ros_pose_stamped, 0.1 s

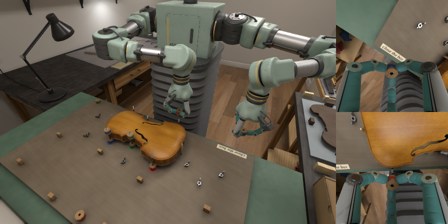R 342 119 951, 0 0 -100, -53 -85 0, 20, tips 0 -18 131, 16 9 131, -16 9 131. L 337 375 952, 0 0 -100, 91 -40 0, 20, tips 0 18 132, 16 -10 131, -15 -9 132. Base. Camera 845 346 1392, -68 -38 -62, -49 87 0
right_pose: {position: {x: 0.3415, y: 0.1194, z: 0.9513}, orientation: {x: -0.961, y: 0.278, z: -0.001, w: 0.000}}
right_gripper: {position: 0.0203}
right_thumb: {thumb_x: 0.0000, thumb_y: -0.0181, thumb_z: 0.1313}
right_index: {index_x: 0.0157, index_y: 0.0089, index_z: 0.1311}
right_middle: {middle_x: -0.0159, middle_y: 0.0091, middle_z: 0.1310}
left_pose: {position: {x: 0.3371, y: 0.3750, z: 0.9518}, orientation: {x: 0.838, y: 0.546, z: 0.000, w: 0.002}}
left_gripper: {position: 0.0203}
left_thumb: {thumb_x: 0.0000, thumb_y: 0.0177, thumb_z: 0.1319}
left_index: {index_x: 0.0157, index_y: -0.0104, index_z: 0.1313}
left_middle: {middle_x: -0.0154, middle_y: -0.0094, middle_z: 0.1319}
base: {forward: 0.0000, left: 0.0000, turn_left: 0.000}

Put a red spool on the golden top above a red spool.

right_pose: {position: {x: 0.3416, y: 0.1185, z: 0.9500}, orientation: {x: -0.961, y: 0.278, z: -0.001, w: 0.000}}
right_gripper: {position: 0.0054}
right_thumb: {thumb_x: 0.0000, thumb_y: -0.0128, thumb_z: 0.1287}
right_index: {index_x: 0.0063, index_y: 0.0043, index_z: 0.1251}
right_middle: {middle_x: -0.0074, middle_y: 0.0051, middle_z: 0.1265}
left_pose: {position: {x: 0.3371, y: 0.3749, z: 0.9518}, orientation: {x: 0.838, y: 0.546, z: 0.000, w: 0.002}}
left_gripper: {position: 0.0057}
left_thumb: {thumb_x: 0.0000, thumb_y: 0.0134, thumb_z: 0.1292}
left_index: {index_x: 0.0074, index_y: -0.0061, index_z: 0.1259}
left_middle: {middle_x: -0.0077, middle_y: -0.0059, middle_z: 0.1275}
base: {forward: -0.0001, left: -0.0001, turn_left: 0.000}
